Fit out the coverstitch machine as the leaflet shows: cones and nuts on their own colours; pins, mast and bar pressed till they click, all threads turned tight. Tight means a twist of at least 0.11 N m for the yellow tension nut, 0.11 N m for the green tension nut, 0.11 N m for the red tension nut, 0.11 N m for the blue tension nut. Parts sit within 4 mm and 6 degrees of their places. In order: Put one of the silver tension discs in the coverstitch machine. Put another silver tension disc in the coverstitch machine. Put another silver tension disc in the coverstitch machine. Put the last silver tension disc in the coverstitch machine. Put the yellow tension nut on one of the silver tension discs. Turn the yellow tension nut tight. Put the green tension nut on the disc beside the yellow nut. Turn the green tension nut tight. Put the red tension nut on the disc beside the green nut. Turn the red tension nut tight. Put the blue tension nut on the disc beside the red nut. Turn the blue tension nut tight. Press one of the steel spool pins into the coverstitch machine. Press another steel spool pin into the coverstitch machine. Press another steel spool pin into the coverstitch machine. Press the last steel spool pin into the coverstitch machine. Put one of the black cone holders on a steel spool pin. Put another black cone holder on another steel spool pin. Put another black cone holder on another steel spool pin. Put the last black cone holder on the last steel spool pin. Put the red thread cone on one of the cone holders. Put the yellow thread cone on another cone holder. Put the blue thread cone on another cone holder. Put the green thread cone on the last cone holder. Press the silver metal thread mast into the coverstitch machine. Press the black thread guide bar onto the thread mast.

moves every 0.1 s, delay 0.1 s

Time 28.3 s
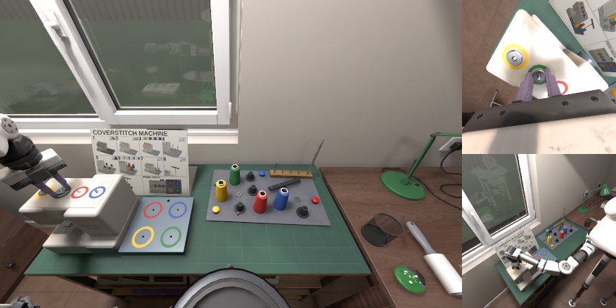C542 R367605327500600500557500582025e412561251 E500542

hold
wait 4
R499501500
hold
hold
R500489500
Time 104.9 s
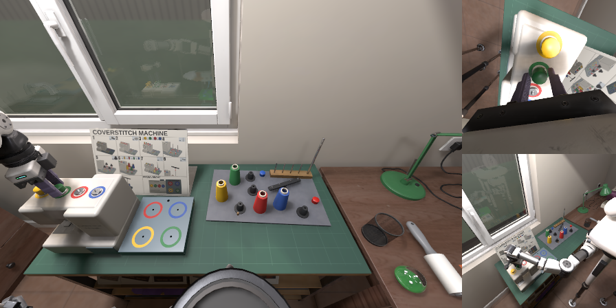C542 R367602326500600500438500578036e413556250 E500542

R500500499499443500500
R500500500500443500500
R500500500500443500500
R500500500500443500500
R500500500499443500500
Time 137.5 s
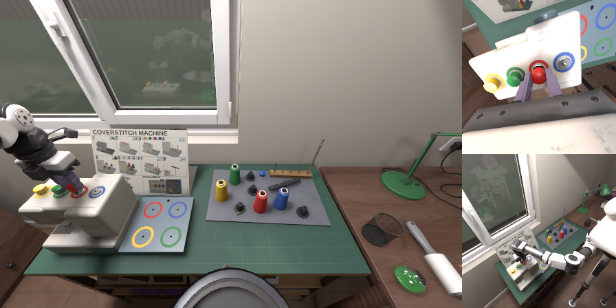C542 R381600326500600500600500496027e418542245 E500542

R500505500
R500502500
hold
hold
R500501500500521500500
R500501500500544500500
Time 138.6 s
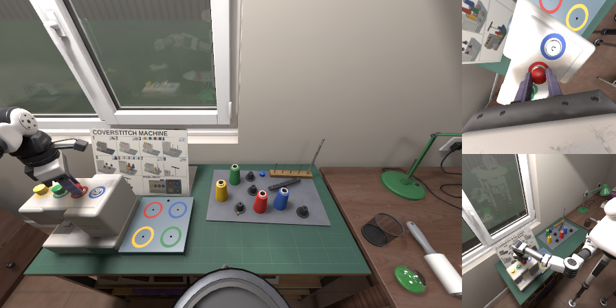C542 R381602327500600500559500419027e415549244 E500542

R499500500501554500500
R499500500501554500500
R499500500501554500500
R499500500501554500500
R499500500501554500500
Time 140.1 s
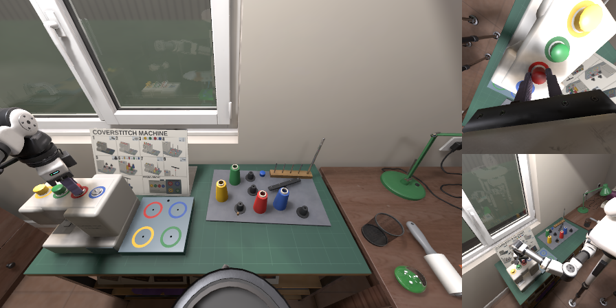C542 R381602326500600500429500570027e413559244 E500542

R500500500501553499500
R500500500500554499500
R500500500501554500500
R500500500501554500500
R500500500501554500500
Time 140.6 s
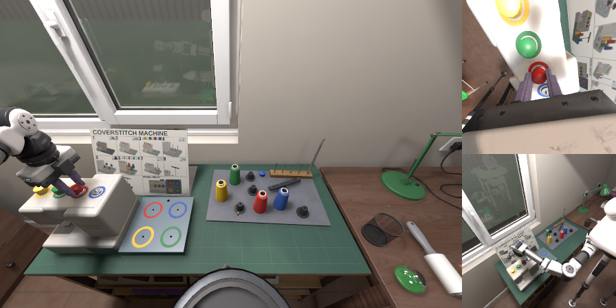C542 R381602327500600500519500598027e413561245 E500542

R500500500501551500500
R500500500501532500500
R500500499501512500500
hold
hold
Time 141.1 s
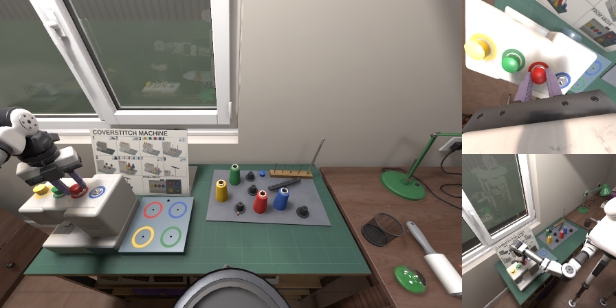C542 R381602327500600500577500564027e412562245 E500542

R500500499500500500510
R500500499500500500509
hold
hold
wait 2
R500500501500496500500
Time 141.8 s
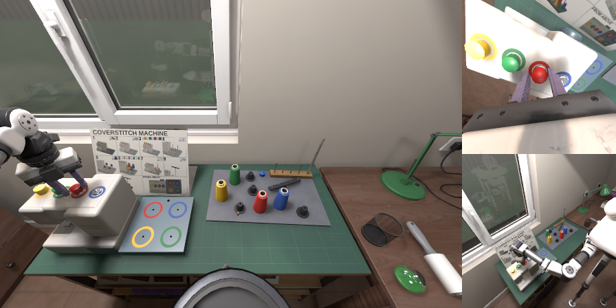C542 R381602326500600500577500564036e412562245 E500542

R500500501500477500500e502489498
R500500500500456500500
R500499499500445500500
R500500500500443500500
R500500501500443500500
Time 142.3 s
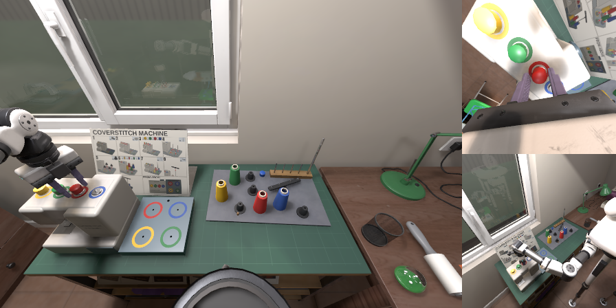C542 R381602326500600500534500594036e413559244 E500542

R500500500500443500500e502490500
R500500500500443499500
R500500500500443500500
R500500500500443500500
R500500500500443500500
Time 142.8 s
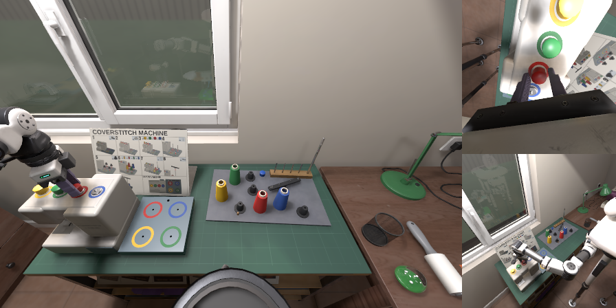C542 R381602326500600500435500576036e414554244 E500542

R500499500499442499500
R500500500499443499500
R500500500500443500500e500498500
R500500500500443501500
R500500500500443500500
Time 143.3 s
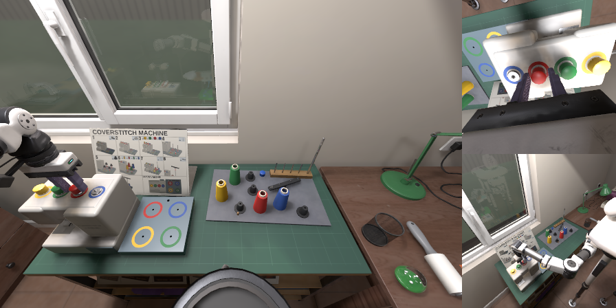C542 R381602326500600500402500482036e415551244 E500542

R500500500499443500500
R500500500499443500500
R500500500500443500500
R500500500500443500500
R500500500500443500500
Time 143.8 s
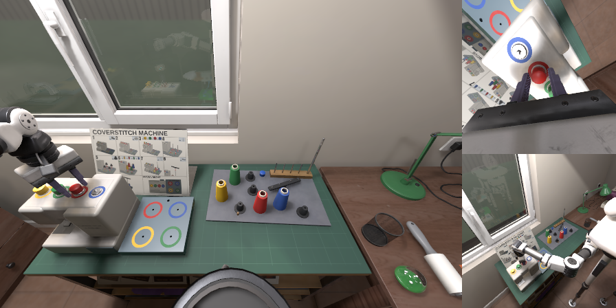C542 R381602326500600500466500406036e416546244 E500542

R500499501500443500500e502494501
R500500500500447500500
R500500500499466500500e500500501
R500500500499487500500
hold
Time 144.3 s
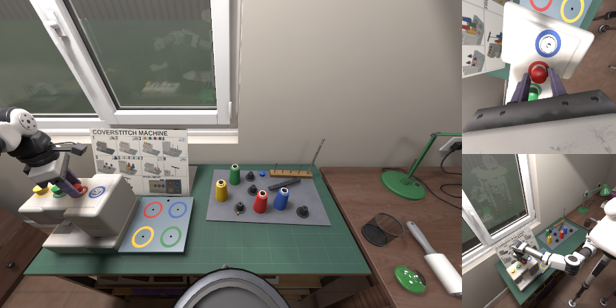C542 R381602326500600500554500416036e417543244 E500542

R500500500500500500493
hold
hold
R500500500500500500493
R500500500500500500493
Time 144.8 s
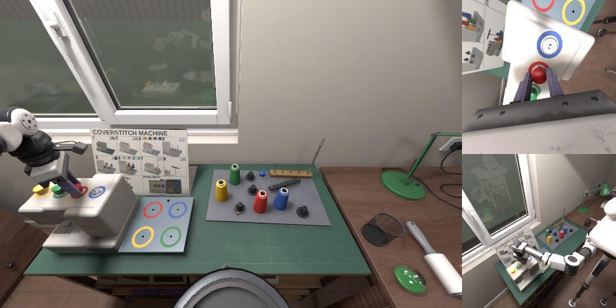C542 R381602326500600500556500417028e417544245 E500542

hold
R500500500501504500493
R500500500501524500500
R500500500501545500500
R500499500501555500500
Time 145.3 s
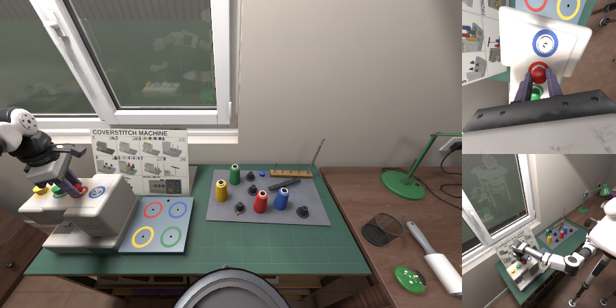C542 R381602326500600500535500406028e417544244 E500542

R500499500501556500500
R500499500501557500500
R500499500501557500500
R500499500501557500500
R500499500501557499500
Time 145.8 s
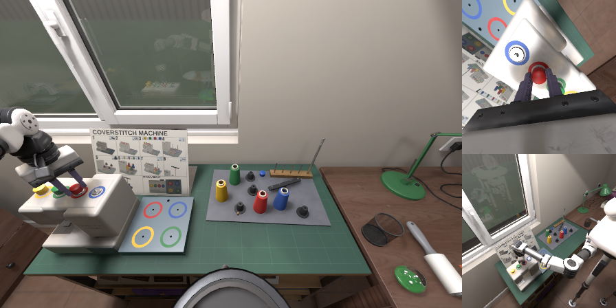C542 R381602326499600499437499422028e415549244 E500542

R500499500501557499500
R500499500501557499500
R500499500501557499500
R500499500501557500500
R500499500501557500500
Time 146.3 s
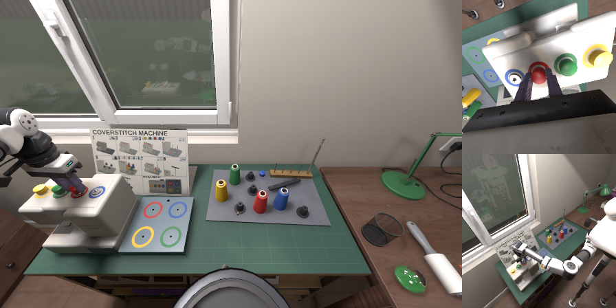C542 R381602326500600500401500515028e414554244 E500542

R500499500500557500500
R500499500500557500500
R500499500500557500500
R500499500501557500500
R500499500501558500500
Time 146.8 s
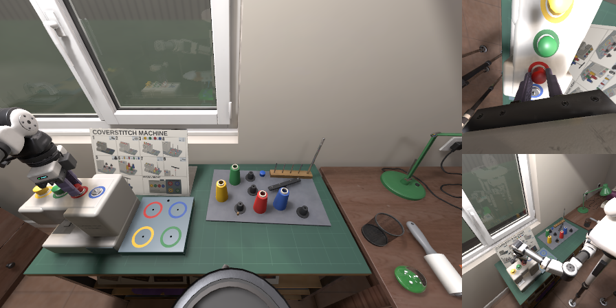C542 R381602326500600500463500593028e413557244 E500542

R499499500501558500500
R499499500501557500500
R500499500501557500500
R500499500501553500500
R500499500501534500500
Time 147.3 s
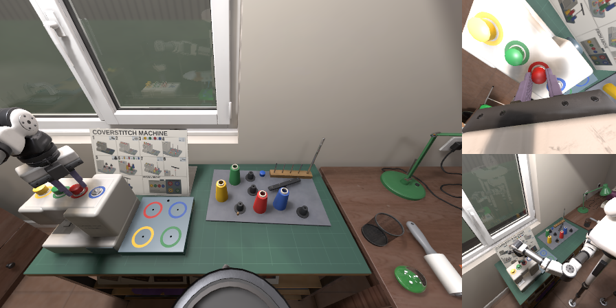C542 R381602326500600500562500578028e413560244 E500542

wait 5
R500498499
hold
hold
R500498499500500500510
R500498499500500500508
hold
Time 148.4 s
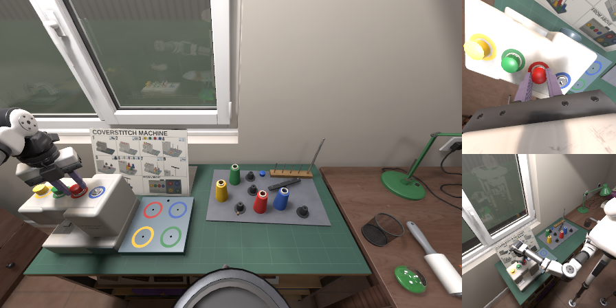C542 R381602326500600500577500564028e413561244 E500542

hold
hold
hold
R500501501500488500500
R500500500500466500500
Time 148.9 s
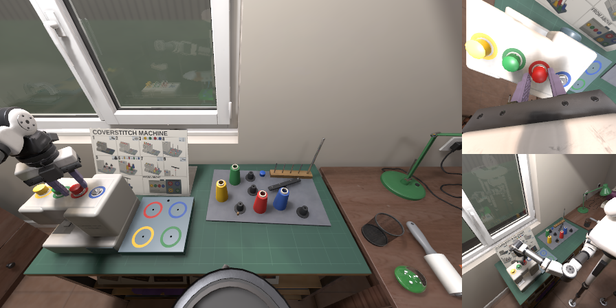C542 R381602326500600500575500566036e413560244 E500542

R500500500500449500500
R500500500500444499500
R500500500500443499500
R500500500499443500500
R500500500499443500500
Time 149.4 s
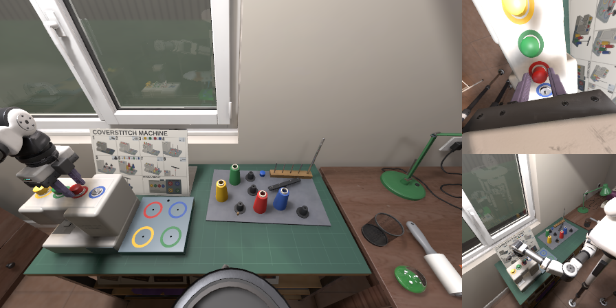C542 R381602326500600500492500600036e413559244 E500542

R500500501500443500500
R500500500500443500500
R500500500500443500500
R500499500500443500500
R500500500500443500500
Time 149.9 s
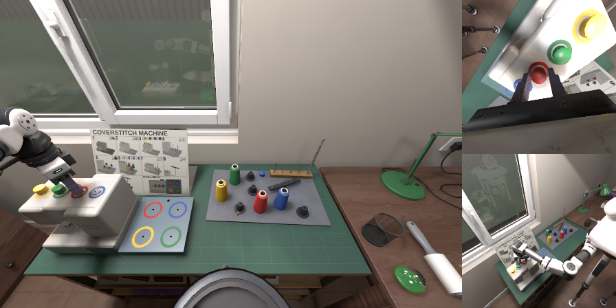C542 R381602326500600500410500543036e414555244 E500542

R500500500500443499500
R500500500500443499500
R500500500499443500500
R500500500499443500500
R501499500500443500500
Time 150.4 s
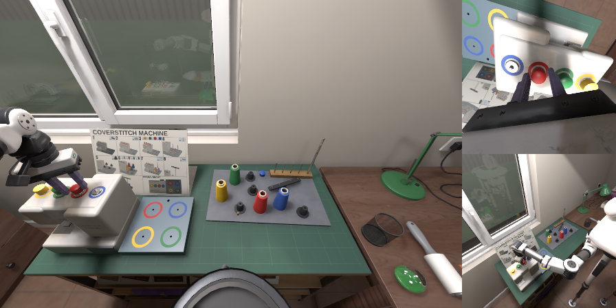C542 R381602326500600500417500444036e415551244 E500542

R500500500500442500500e502494499
R500500500500443500500
R500500500499443500500
R500500500499443500500
R500500500500443500500
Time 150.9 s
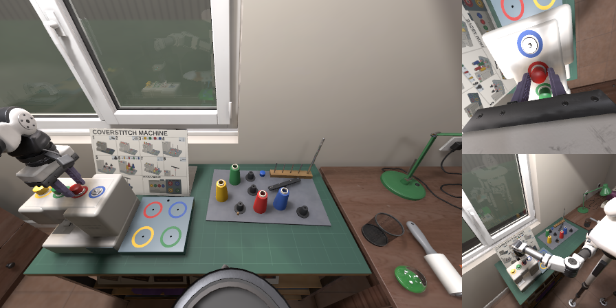C542 R381601326500600500508500400036e416547244 E500542

R500500500500455500500
R500500500500477500500
hold
hold
R500500500500501500493
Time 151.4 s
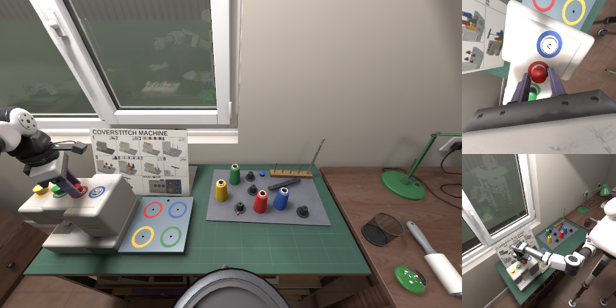C542 R381602326500600500556500417036e417543244 E500542

hold
hold
R500500500500500500493
hold
R500500500500500500493
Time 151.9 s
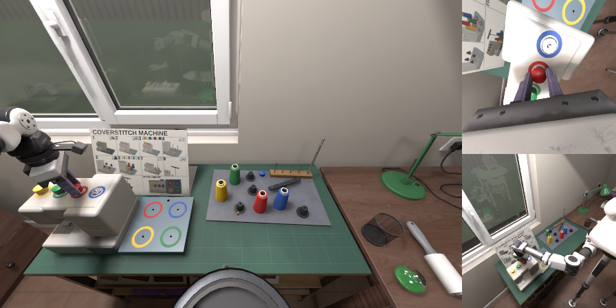C542 R381602326500600500556500417028e417543244 E500542

R500500500500512500500
R500500500500535500500
R500500500500551500500
R500500500500556500500
R500500500500557500500
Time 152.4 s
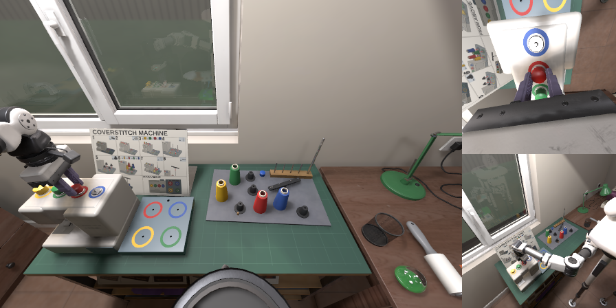C542 R381602326500600500506500400028e416545244 E500542

R500499499500557500500
R500499499501557500500
R500499499501557500500
R500499499501557500500
R500499499500557500500
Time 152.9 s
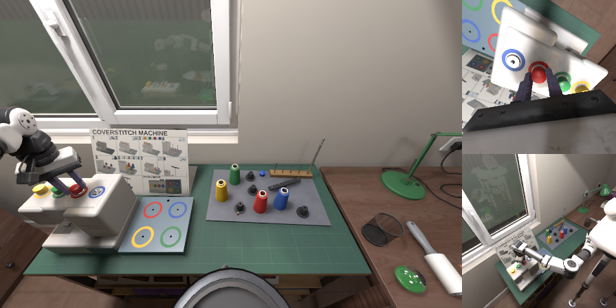C542 R381602326500600500416500445028e415550244 E500542

R500499499500557500500
R500499499500557500500
R500499499500557500500
R500499499500557500500
R500499499501557500500
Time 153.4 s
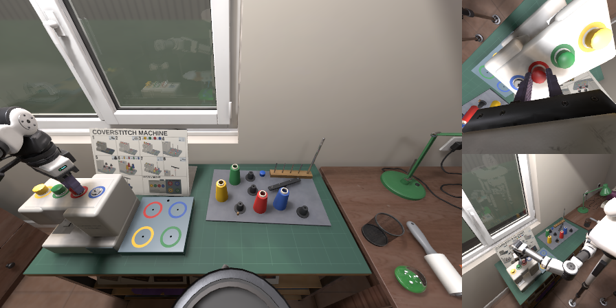C542 R381602326500600500411500545028e414555244 E500542

R500499499501557500500
R499499499500557500500
R499499499500557500500
R499499499501557500500
R499499499501557500500
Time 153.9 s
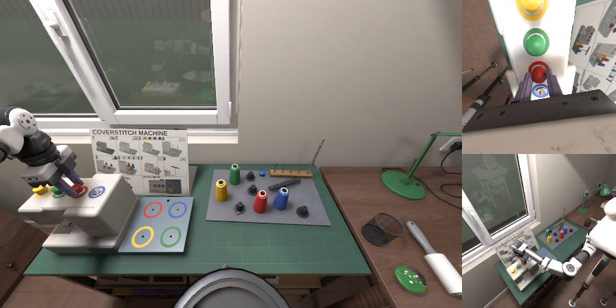C542 R381602326500600500494500600028e413558244 E500542

R499499499501557500500
R499499499501557500500
R499499499501545500500
R500499499501523500500
hold
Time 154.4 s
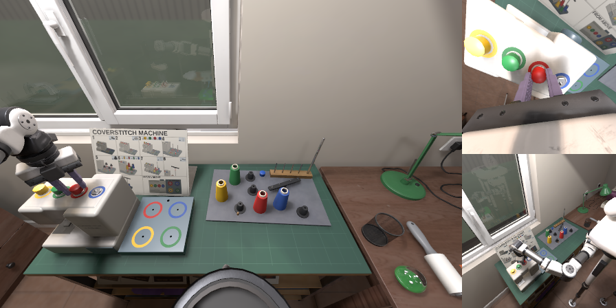C542 R381602326500600500576500565028e413560244 E500542

hold
R499499499500499500510
R499499499500499500508
hold
hold
R500500501500496500500
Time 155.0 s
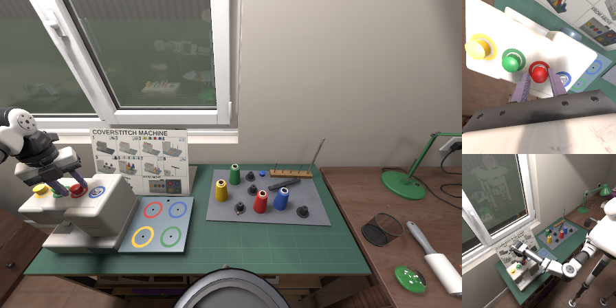C542 R381602326500600500577500564038e413561244 E500542

R501500501500477500500
R501500500500456500500
R500500499500445500500
R500500500500443500500
R500500501499443499500
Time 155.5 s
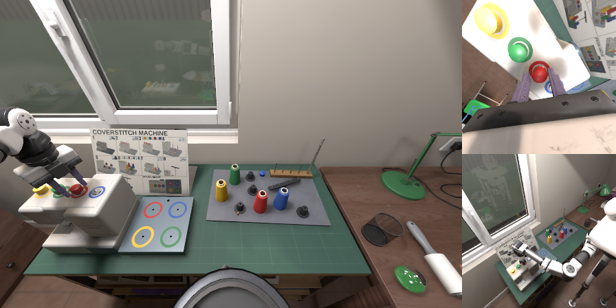C542 R381601326500600500533500594036e413559244 E500542

R500500500499443499500
R500500500500443500500
R500500500500443500500
R500500500500443500500
R500500500499443500500
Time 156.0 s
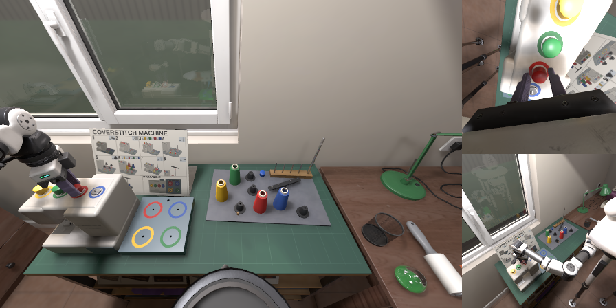C542 R381602326500600500435500576036e414556244 E500542

R500500500499443500500
R500500500500443500500e500497501
R500500500500443500500
R500500500500443500500
R500499500500442500500
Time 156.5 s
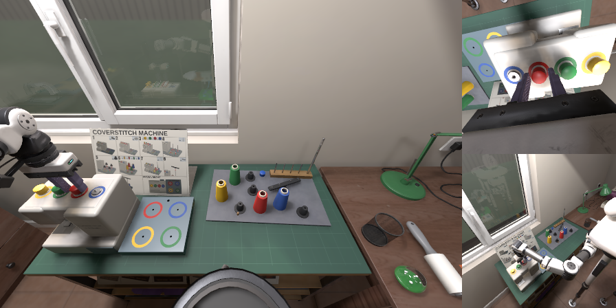C542 R381602326500600500402500482036e414553244 E500542

R500500500499442500500
R500500500499443500500
R500500501500443500500
R500500500500443500500
R500500500500443500500
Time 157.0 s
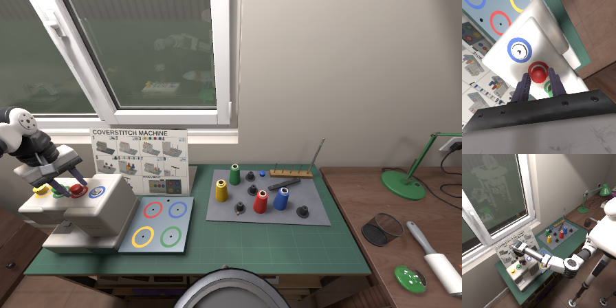C542 R381602326500600500467500406036e415549244 E500542

R500500500499443500500
R500500500500447500500
R500499500500466500500
hold
R500500500
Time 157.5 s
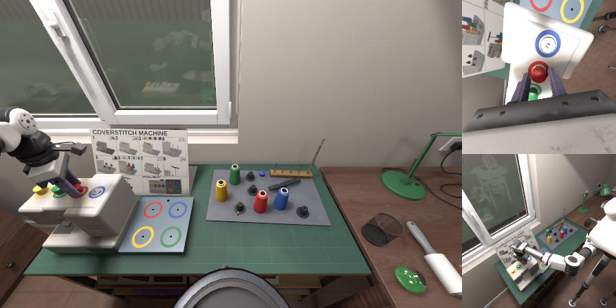C542 R381602326500600500554500416036e417544244 E500542

R500500500500500500493
hold
R500500500
R500500500500500500493
hold
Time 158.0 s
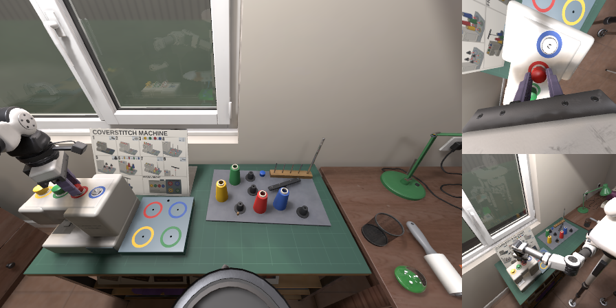C542 R381602326500600500556500417029e417544244 E500542

hold
R500500500500504500493
R500500500500524500500
R500500500500545500500
R500500500500555500500
R500500500500556500500
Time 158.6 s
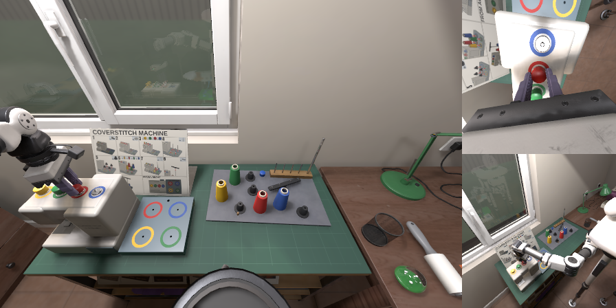C542 R381602326500600500526500403028e416545244 E500542

R500500499501557500500
R500500499501557500500
R500500499501557500500
R500500499501557500500
R500500499501557500500
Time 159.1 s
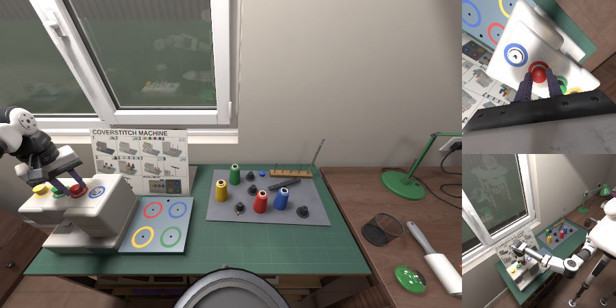C542 R381602326500600500430500429028e415550244 E500542

R500500499500557500500
R500500499500557500500
R500500499500557500500
R500500499500557500500
R500500499500557500500
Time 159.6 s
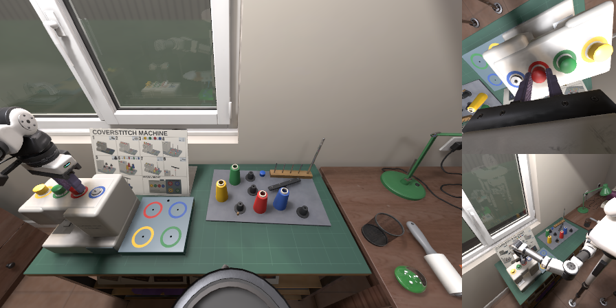C542 R381602326500600500403500525028e414555244 E500542

R500500499500557500500
R500500499500557500500
R500500499501557500500
R500500499501557500500
R500500499501557500500
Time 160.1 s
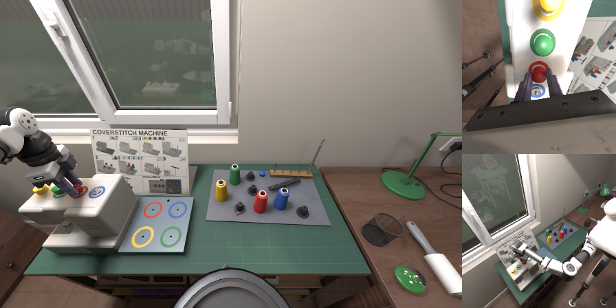C542 R381602326500600500474500596028e413558244 E500542

R500500499500557500500
R500499499501557500500
R500499499501554500500
R499500499500535500500
hold
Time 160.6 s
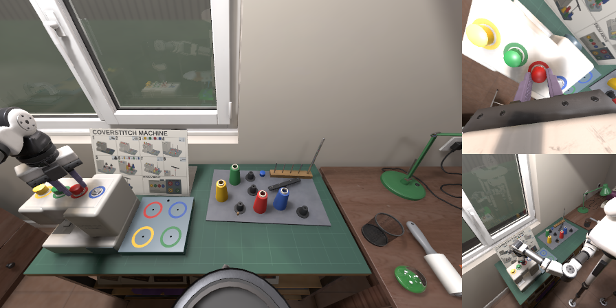C542 R381602326500600501568499573028e413561244 E500542

R500500499500503500500
hold
hold
R499500499500513500500
R499500499500523500500
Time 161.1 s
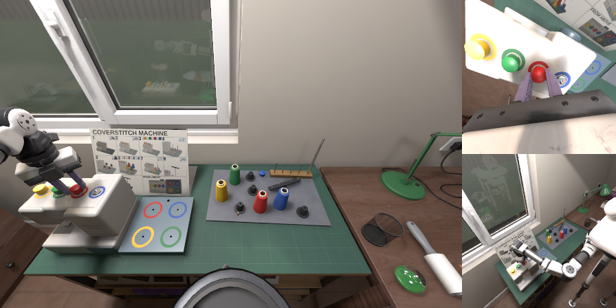C542 R381602326500600500577500564027e413561244 E500542

R500500499500518500500
hold
hold
R500500499500501500513
hold
hold
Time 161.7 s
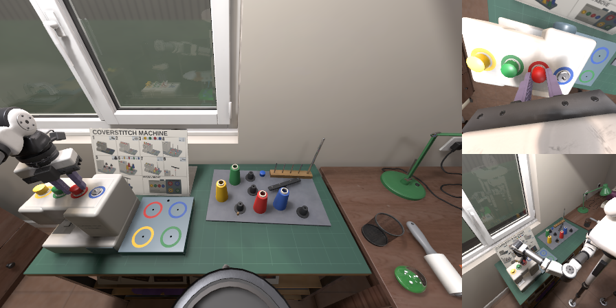C542 R381602326500600501589499546027e413561244 E500542

hold
hold
R500500500
hold
hold
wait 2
